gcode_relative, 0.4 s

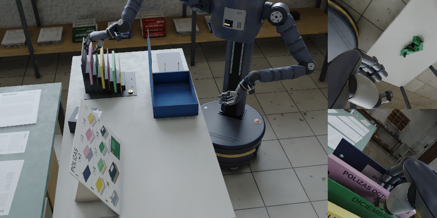R 629 -623 1021, 24 -39 -89, 47 -76 46, 14, tips 15 33 125, 21 62 126, 4 63 126, -12 64 122, -28 64 109. L 389 42 737, 33 -92 -21, 7 -20 98, 24, tips 15 -28 124, 21 -66 125, 4 -66 125, -12 -67 122, -28 -69 109. Base. Camera 2092 494 2046, -71 -34 -62, -42 91 -2

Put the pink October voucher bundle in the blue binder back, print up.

T1 G91 G1 X0.0 Y0.0 Z0.0 A0.0 B0.0 C0.0 S6.4
T1 M100 (thumb) 0.7 7.7 -2.4
T1 M100 (index) -0.3 -3.5 -1.8
T1 M100 (middle) 0.0 -1.5 -1.0
T1 M100 (ring) -0.1 0.5 0.0
T1 M100 (little) -0.3 -6.7 0.1
T2 G91 G1 X0.0 Y0.0 Z0.0 A0.0 B0.0 C0.0 S24.0
